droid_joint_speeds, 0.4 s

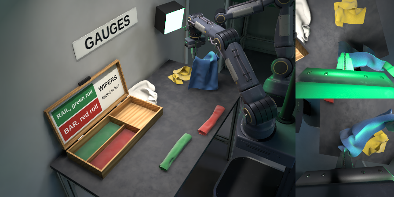R joints 7 17 20 99 -27 72 -84, 435 -215 244, 0 -1 -100, 96 27 0, 2. L joints -40 60 -7 45 -10 87 4, 531 -111 246, 0 0 -100, -55 -84 0, 2. Torso joints 492. Base. Camera -94 1193 1068, 48 -63 -62, -82 -56 -7

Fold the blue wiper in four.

[-0.28, 0.06, 0.17, -0.17, 0.03, 0.25, 0.06, 0.99, 0.15, -0.22, 0.08, 0.05, -0.10, 0.13, -0.66, 0.99, 0.000, 0.000, 0.000, 0.000]
